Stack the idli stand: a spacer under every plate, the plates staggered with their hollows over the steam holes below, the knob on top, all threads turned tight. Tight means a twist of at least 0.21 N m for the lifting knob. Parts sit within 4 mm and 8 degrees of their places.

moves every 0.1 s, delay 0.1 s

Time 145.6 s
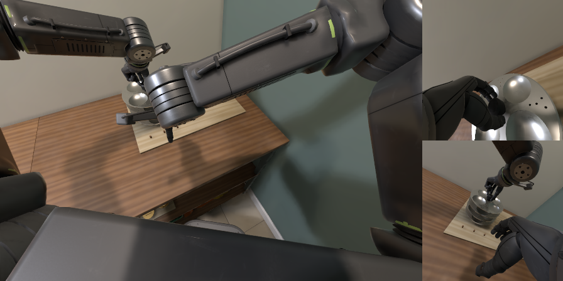C556 R469581315483598496481500598064t512501605i518577605m503577605r489578602l477577591e555519301 L437588370500600500575500434034t513484604i520437606m505437605r492466555l482467550e404521302

Lt499501500i499506500m500505500
Li500501500m500505500
Lt500494499i500504499m500502499
Lt502481495i499508497m500506497r500500498l501499498
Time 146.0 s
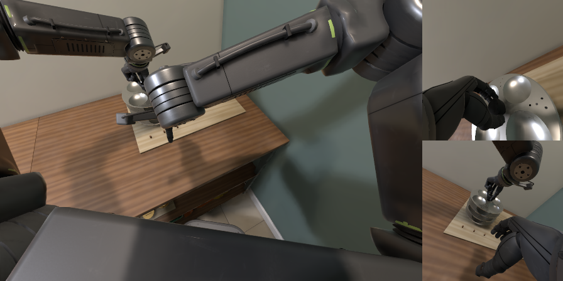C556 R469581315483598496481501598064t512501605i518577605m503577605r489578602l477577591e555519301 L437588370500600500575500434028t513483604i520442606m505443606r492466555l482467550e404521302

Lt503471491i498513496m500511495
L501501498t503471490i498514495m500512495r500500497
L501505498i498515495m499513495l500500498
L501507499500505500500r500500498
L501507499500512500500r500500498l500500498
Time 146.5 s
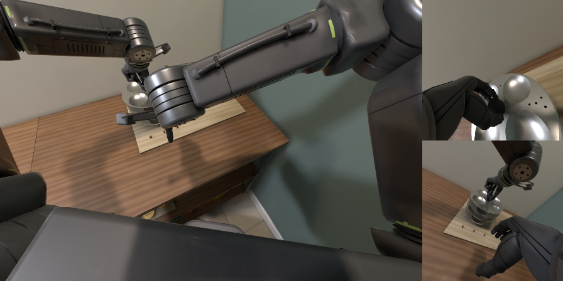C556 R469581315483598496481500598064t512501605i518577605m503577605r489578602l477577591e555519302 L437588370500600500575500434024t512480604i521443605m505443605r492466552l482467547e403521302

L500506499500523500500i497515495r500500498l500500498e486504491
L500506499499533500500e478508485
L501506499499537500500i498516495r500500498l500499498e472517483
L501506499500535500500e471526485
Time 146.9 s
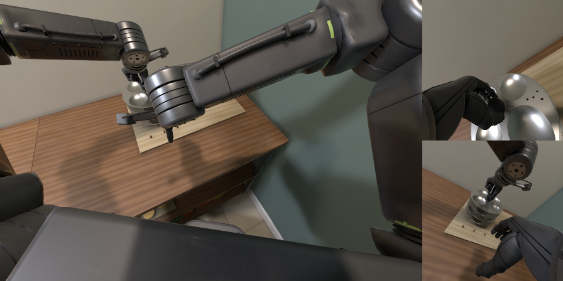C556 R469581315483598496481500598064t512501605i518577605m503577605r489578602l477577591e555519302 L437589370500600500560500420023t515479604i519443605m504444604r492466550l482467545e399522300

L501506499500531500500e474529487
L501506499500528500500t498473490m501512496r500499498l500499499e477530488
L501506499500527500500
L501506499500527500500
